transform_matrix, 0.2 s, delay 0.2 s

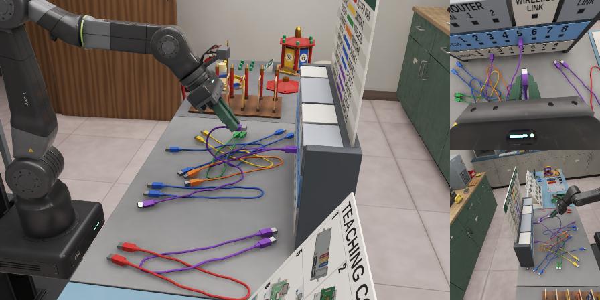R 595 -9 193, 62 0 -79, -1 -100 0, 13. Base. Camera 699 -854 591, -13 87 -48, 99 14 0
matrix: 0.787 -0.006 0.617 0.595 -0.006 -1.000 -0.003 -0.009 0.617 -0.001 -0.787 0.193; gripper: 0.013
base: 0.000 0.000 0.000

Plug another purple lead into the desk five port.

matrix: 0.786 -0.007 0.618 0.631 -0.007 -1.000 -0.003 -0.021 0.618 -0.001 -0.786 0.151; gripper: 0.000
